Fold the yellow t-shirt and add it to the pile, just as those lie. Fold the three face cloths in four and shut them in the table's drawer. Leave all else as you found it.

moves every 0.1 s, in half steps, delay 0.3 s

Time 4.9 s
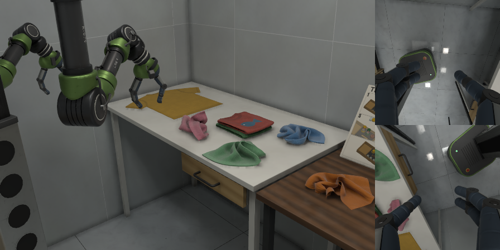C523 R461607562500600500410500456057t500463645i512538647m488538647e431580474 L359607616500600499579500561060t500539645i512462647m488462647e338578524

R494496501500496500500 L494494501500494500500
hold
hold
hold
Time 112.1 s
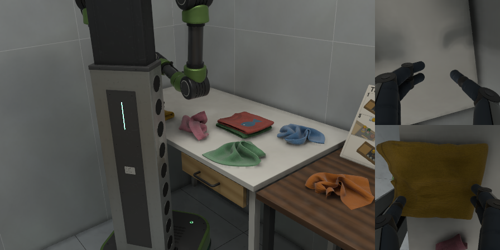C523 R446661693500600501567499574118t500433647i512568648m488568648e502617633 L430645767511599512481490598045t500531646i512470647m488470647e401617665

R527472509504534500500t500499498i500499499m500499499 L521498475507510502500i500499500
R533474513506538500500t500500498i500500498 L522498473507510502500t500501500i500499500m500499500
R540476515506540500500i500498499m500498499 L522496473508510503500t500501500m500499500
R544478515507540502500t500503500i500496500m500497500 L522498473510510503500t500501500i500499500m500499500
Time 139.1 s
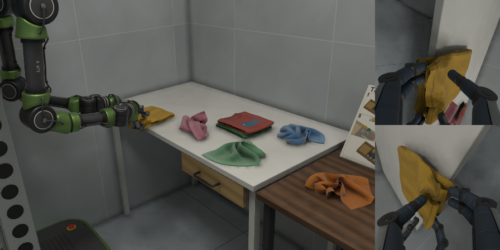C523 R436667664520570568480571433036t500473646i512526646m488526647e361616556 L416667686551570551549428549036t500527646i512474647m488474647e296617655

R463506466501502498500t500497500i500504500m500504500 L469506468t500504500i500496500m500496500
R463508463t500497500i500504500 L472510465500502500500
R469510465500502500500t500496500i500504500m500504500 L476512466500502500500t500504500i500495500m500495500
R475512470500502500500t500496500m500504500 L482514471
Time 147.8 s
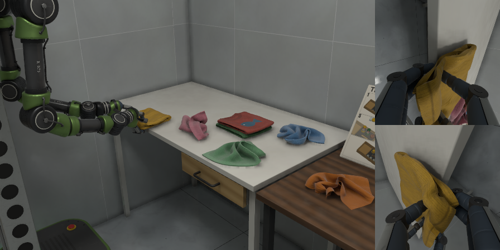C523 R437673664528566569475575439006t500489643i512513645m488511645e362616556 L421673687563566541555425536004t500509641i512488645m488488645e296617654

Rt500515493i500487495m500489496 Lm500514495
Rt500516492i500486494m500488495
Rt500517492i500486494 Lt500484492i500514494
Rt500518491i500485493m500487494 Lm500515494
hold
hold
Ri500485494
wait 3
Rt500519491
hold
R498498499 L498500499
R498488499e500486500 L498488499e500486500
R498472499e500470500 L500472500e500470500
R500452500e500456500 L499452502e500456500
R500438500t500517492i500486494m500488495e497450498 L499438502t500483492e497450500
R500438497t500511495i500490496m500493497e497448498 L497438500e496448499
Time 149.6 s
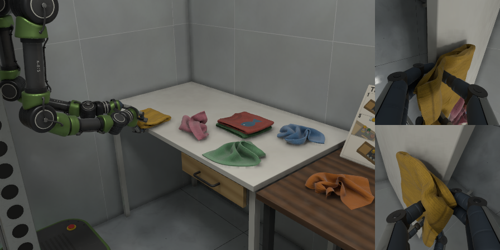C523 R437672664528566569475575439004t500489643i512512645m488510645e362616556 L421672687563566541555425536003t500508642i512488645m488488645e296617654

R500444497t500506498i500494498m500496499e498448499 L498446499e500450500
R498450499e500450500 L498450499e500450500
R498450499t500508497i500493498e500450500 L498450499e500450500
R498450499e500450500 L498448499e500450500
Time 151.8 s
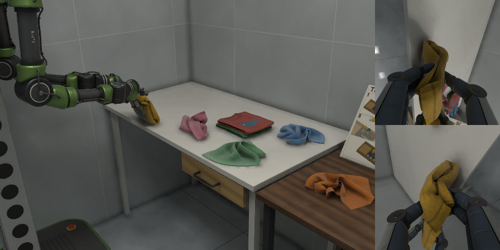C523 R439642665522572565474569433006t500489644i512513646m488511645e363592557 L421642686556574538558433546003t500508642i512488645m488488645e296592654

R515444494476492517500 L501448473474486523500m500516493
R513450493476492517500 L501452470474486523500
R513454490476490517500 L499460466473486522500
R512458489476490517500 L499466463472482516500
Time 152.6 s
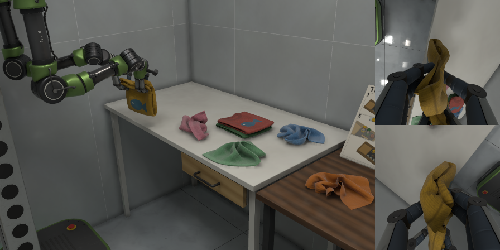C523 R444625664500590545472543414005t500489644i512513646m488511645e372593567 L421627677530593520559465573003t500507642i512488645m488488646e307593654

R506478467481476498500 L496482438472474503500
R505480458482476496500 L496482431473474502500
R503482451482476496500 L497484423473476502500
R502484443481476495500 L496486418472476503500
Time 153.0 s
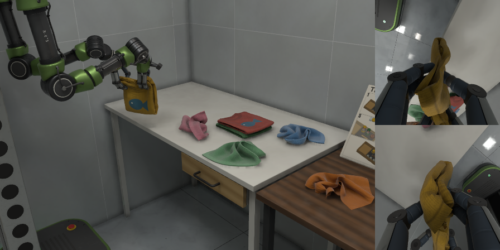C523 R445621660494595532481530407005t500489644i512513646m488511646e379593573 L420623668526596508547480586003t500507642i512488645m488487646e313592654

R501482437480476497500 L496486412472474503500
R502484430480476497500 L495488407472474503500
R500486426481476498500t500510496i500490496m500492497 L496488402473474502500
R500488423482476496500t500512495i500488495m500490496 L494492401473476502500
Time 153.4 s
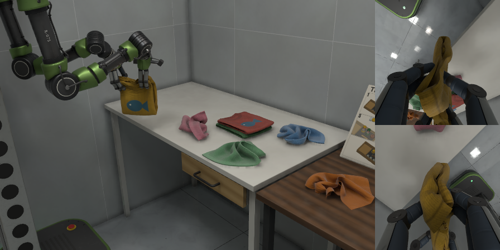C523 R446618650492598520496520402005t500490643i512513646m488511646e382592574 L420621653524597495533496594003t500507642i512488645m488487646e318592653

R498490422482478496500t500514493i500486494m500489495 L494492401473478502500
R496492425484480498500t500516492i500484493m500487494 L493494405475480503500
R496494431486482499500t500518491i500483492m500485493 L494496414478482503500
R497496439487484497500t500518491i500482492m500484493 L494498424482484501500
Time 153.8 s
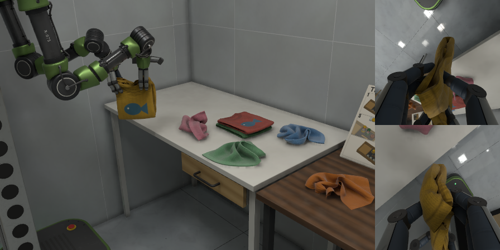C523 R447616636492599508511508401005t500490643i512513646m488511646e383592574 L420619636525595483518513598002t500507642i512488645m488487646e323591650

R497498446490486497500 L494498434484486500500
R496498456491490498500 L494496447486488502500
R496498466493492499500 L495498458489492501500
R498498480 L494500475
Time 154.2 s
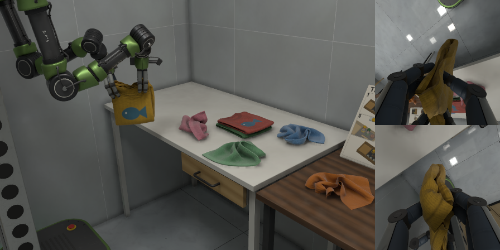C523 R446615624493600498522500403004t500491643i512513646m488511645e383592573 L419619620527593474506525596002t500507642i512488645m488487646e326590647

L496500489497498500500
R497498500498498499500
hold
hold
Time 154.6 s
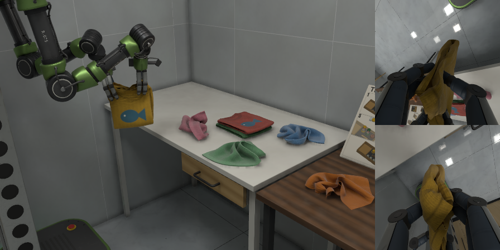C523 R446615618494600494527496404004t500491643i512513646m488511645e382592572 L419618613528591470502531595002t500507642i512488645m488487646e328589645

hold
hold
hold
hold
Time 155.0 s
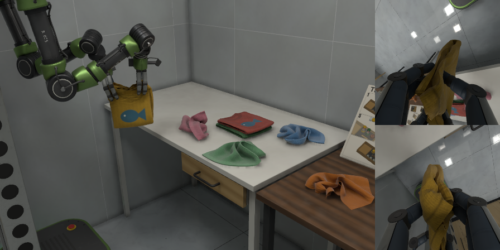C523 R446615618494600494527496404004t500491643i512513646m488511645e382592572 L419619613528591470501531595002t500507642i512488645m488487646e328589645

hold
hold
hold
hold
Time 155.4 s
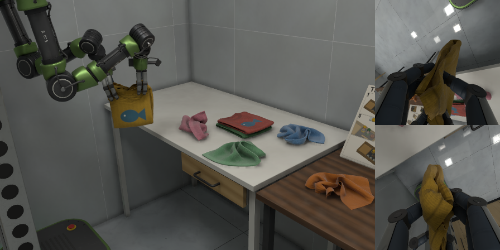C523 R446615618494600494527496404004t500491643i512513646m488511645e382592572 L419619613528591470501531595002t500507642i512488645m488487646e328589645

hold
hold
hold
hold
hold
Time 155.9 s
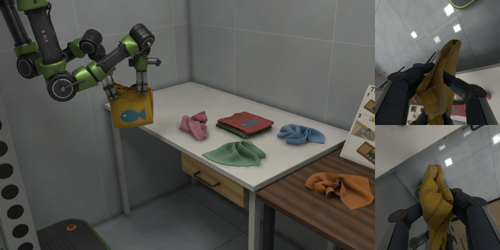C523 R446615618494600494527496404004t500491643i512513646m488511645e382592572 L419619613528591470501531595002t500507642i512488645m488487646e328589645

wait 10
B501498501
B504493503
B507486506
B510479509
B513474512
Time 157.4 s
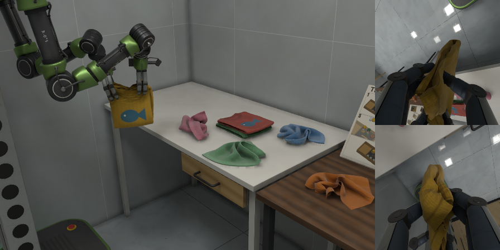C523 R446615618494600494527496404004t500491643i512513646m488511645e382592572 L419618613528591470501531595002t500507642i512488645m488487646e328589644

B517468514
B519463516
B522458519
B524455521
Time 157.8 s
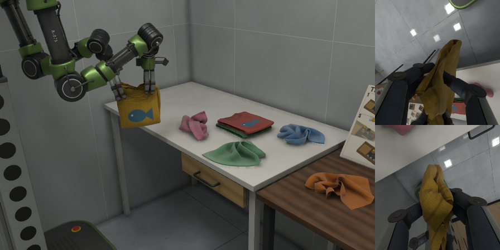C523 R456615617494600494530496405004t500491643i512513646m488511645e391592570 L429618611529591471498531595002t500507642i512488645m488487646e335589641

B526451522
B528447524
B530443526
B531441527
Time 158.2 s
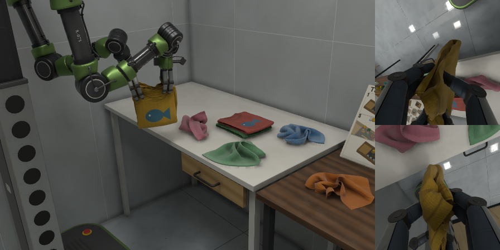C523 R474615617495600493536496407004t500491643i512513646m488511645e412592566 L448618609531591472492531595002t500507642i512488645m488487646e352589633

B532439527
B533438528
B534437528
B534437529
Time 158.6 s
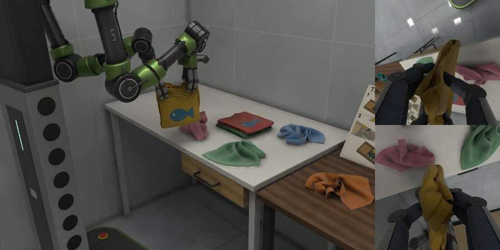C523 R499615618495600493543496410004t500491643i512513646m488511645e440592562 L473618608533591475485531594002t500507642i512488645m488487646e375589625

B533437528
B532439528
B532441527
B531443526
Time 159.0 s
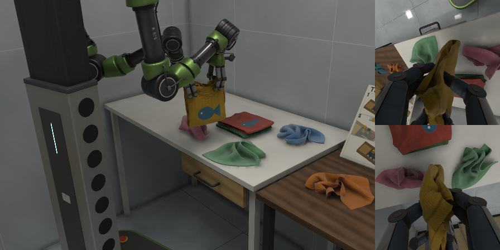C523 R526615621496600492551496414003t500491643i512513646m488511645e472592560 L501619609535591478477531592002t500507642i512488645m488488646e401589617

Li500515494 B529445525
B527449523
B525453521
B522457519
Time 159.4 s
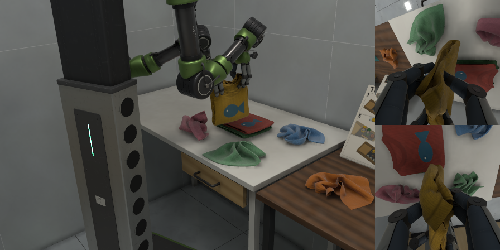C523 R551615626496600492558496419003t500491643i512513646m488511645e502592561 L527619612536591481469531590002t500507642i512488645m488488646e427589612

Lt500483491 B519461517
B517467515
B515472513
R496498500 B511478510
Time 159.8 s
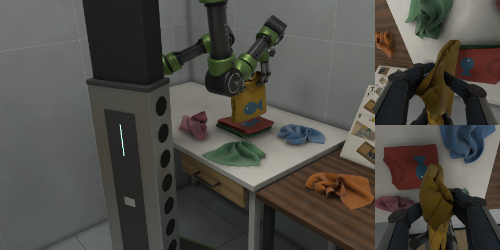C523 R570615632497600492563496422003t500491643i512513646m488511645e526592564 L547619616537591483464531588002t500507642i512488645m488488646e448589610

B508484507
Rt500517491i500483492m500485493 B505490504
Rt500511495i500488495m500490496
Rt500506498i500492497m500494498
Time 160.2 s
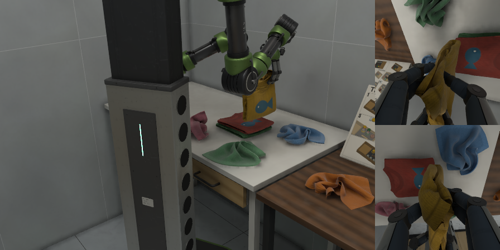C523 R580615635497600492566496425003t500491643i512513646m488511645e540592566 L558619619538591484460531586002t500507642i512488645m488487646e461589609

hold
Rt500508497i500491496m500493497
Rt500511495i500489495m500491496
Rt500513494i500487494m500489495
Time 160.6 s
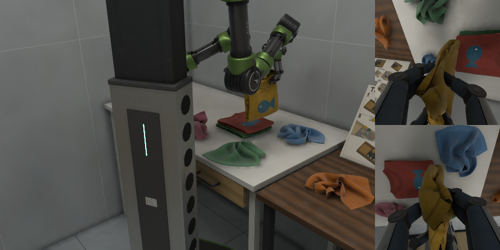C523 R581615635497600492566496425004t500491643i512513647m488511646e543592566 L559618619538591485460531586002t500507642i512488645m488487646e463589609

Rt500515493i500485494m500487495 L499498498
Rt500517492i500483493m500486494
Rt500519490i500482492m500484493
hold
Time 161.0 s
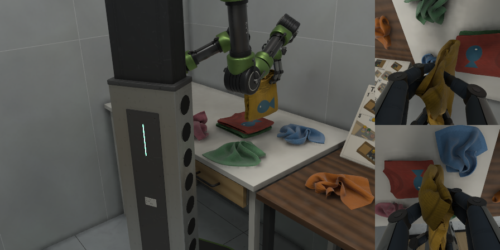C523 R582615636497600492566496425004t500491643i512513646m488511645e543592566 L560619619538591485460531586002t500507642i512488645m488487646e463589609

hold
hold
E498501
R497498499 E484510
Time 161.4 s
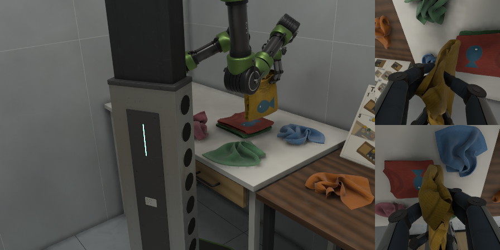C523 R581615636497600492566496425003t500491643i512513647m488511646e543592566 L559618619538591485460531586002t500507642i512488645m488487646e463589609

E461523
E445533
E447532
hold
hold
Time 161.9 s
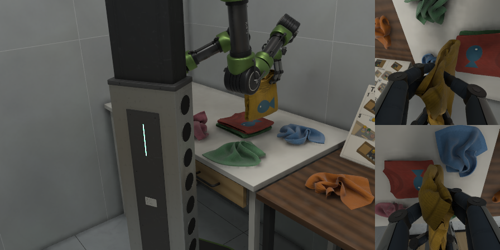C523 R582615636497600492566496425003t500491643i512513647m488511646e543592566 L560618619538591485460531586002t500507642i512488645m488487646e463589609

hold
hold
hold
hold
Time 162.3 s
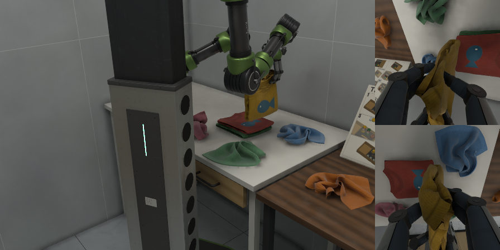C523 R581615635497600492566496425003t500491643i512513647m488511646e543592566 L560618619538591485460531586002t500507642i512488645m488487646e463589609

hold
R497502500t500515493i500485494m500487495 L497502500
R497512500t500509496i500490496m500492497e501514502 L497512500e500514500
R499528498t500506498i500492497m500494498e501530502 L496528498e500530500
R499540498e501544502 L496540498e500544500
R499538498e501542502 L497538500e500542500
R497526500i500491496m500493497e501530502 L497526500e501530502
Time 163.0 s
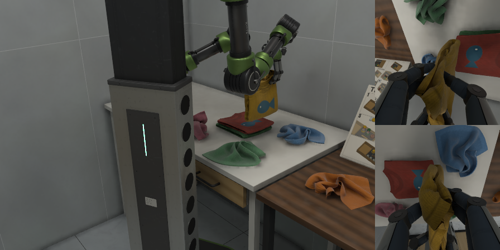C523 R581616636497600492566496425004t500491643i512513647m488511646e543593566 L560619619538591485460531586002t500507642i512488645m488487646e463590609

R497510500t500509496i500490496m500492497
Rt500508497i500491497m500493498
L497498497
hold
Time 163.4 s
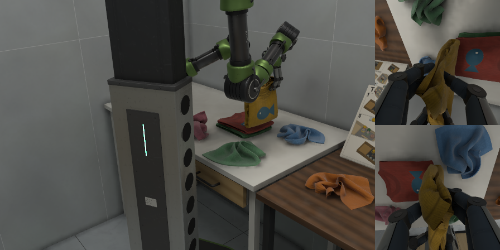C523 R582623635497600492566496425004t500490644i512513647m488511646e543600566 L560626619538591485460531586002t500507642i512488645m488487646e463597609

hold
hold
hold
R498500504 L497500503
R498500510 L498502507
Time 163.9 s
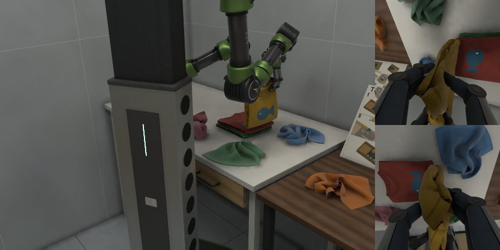C523 R581623635497600492566496425004t500490644i512513647m488511646e543600566 L560626619538591485460531586002t500507642i512488645m488488646e463597609

R499502514 L499504511
R499504517500498500500 L499506514500498500500
R497508518 L497506515
R493510519499498498500 L494508515
R490514519496498498500 L490514513499498498500
